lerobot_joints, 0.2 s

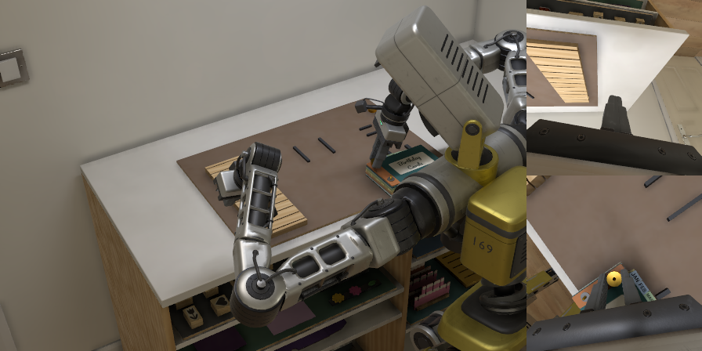R joints 107 50 -106 124 -88 65 19, 391 -121 64, 17 24 -96, 82 -57 1, 24. L joints 58 86 -36 132 77 -82 27, 410 330 169, 60 0 -80, 25 95 19, 0. Torso joints 313. Base. Camera -652 1076 1172, 63 -50 -59, -65 -76 -5
{"right_j1.pos": 106.9, "right_j2.pos": 49.6, "right_j3.pos": -105.8, "right_j4.pos": 124.2, "right_j5.pos": -88.4, "right_j6.pos": 65.4, "right_j7.pos": 19.1, "right_grip.pos": 22, "left_j1.pos": 57.9, "left_j2.pos": 85.5, "left_j3.pos": -35.5, "left_j4.pos": 132.3, "left_j5.pos": 76.9, "left_j6.pos": -82.3, "left_j7.pos": 26.7, "left_grip.pos": 0, "t1.pos": 313.2, "forward.pos": 0.0, "left.pos": 0.0, "turn_left.pos": 0.0}

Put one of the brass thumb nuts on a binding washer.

{"right_j1.pos": 106.9, "right_j2.pos": 49.6, "right_j3.pos": -105.9, "right_j4.pos": 124.2, "right_j5.pos": -88.6, "right_j6.pos": 65.4, "right_j7.pos": 19.2, "right_grip.pos": 42, "left_j1.pos": 57.9, "left_j2.pos": 85.5, "left_j3.pos": -35.5, "left_j4.pos": 132.3, "left_j5.pos": 76.9, "left_j6.pos": -82.3, "left_j7.pos": 26.7, "left_grip.pos": 0, "t1.pos": 313.1, "forward.pos": 0.0, "left.pos": 0.1, "turn_left.pos": 0.0}
